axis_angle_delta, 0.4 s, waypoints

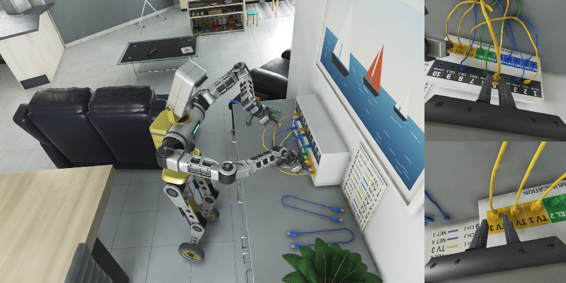R 693 34 1027, 69 24 -69, -33 94 -1, 30. L 498 186 1177, 66 25 -71, -35 94 0, 15. Base. Camera 636 -969 2114, -31 68 -67, 94 33 -10

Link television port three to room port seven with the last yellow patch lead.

right position: -6.6 -3.2 10.4; rotation: 0.50 -0.86 0.03 0.3
left position: 0.5 -0.6 -0.2; gripper: 0.0
base: 0.0 0.0 0.0
